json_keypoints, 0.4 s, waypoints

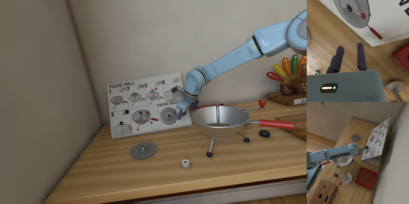R 607 417 80, 29 36 -89, 79 -61 1, 35. Camera -30 531 338, 96 3 -26, -2 -99 -17
{"arm": {"points": [572.1, 374.0, 186.4, 584.8, 433.6, 79.4, 628.6, 399.9, 80.1]}}

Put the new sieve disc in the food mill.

{"arm": {"points": [504.2, 491.0, 180.1, 505.7, 551.6, 73.0, 554.9, 526.6, 73.7]}}
